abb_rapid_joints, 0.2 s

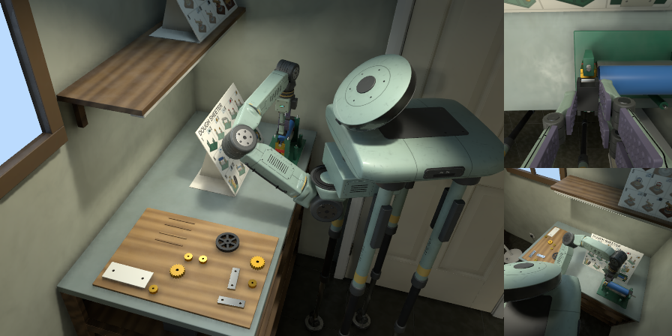R joints 13 120 61 106 52 106 -106, 309 -372 188, 0 0 -100, -43 -90 0, 22. Torso joints 585. Base. Camera 653 1026 1082, -13 -78 -61, -99 14 3
MoveAbsJ [13.2,119.6,61.3,105.7,52.3,105.7,-106.4], vmax, fine, tool0;
g_MoveTo 22.0;
Set_torso [585.4];
Set_base [0.0,0.0,0.0];

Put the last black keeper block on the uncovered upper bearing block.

MoveAbsJ [12.9,118.6,62.5,107.6,53.3,104.1,-106.8], vmax, fine, tool0;
g_MoveTo 12.2;
Set_base [-0.2,0.0,0.0];
